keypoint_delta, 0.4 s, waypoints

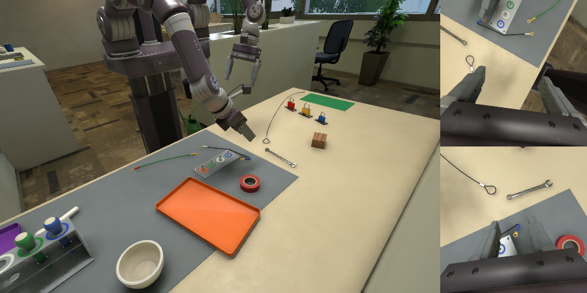R 64 368 637, 53 81 26, 45 -1 -89, 48. L 57 246 828, -29 93 -24, -86 -14 49, 94. Camera 1282, -3 55 84, 100 6 0

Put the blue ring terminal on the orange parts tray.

R500540500500500500500500500 L500540500500500500500500500
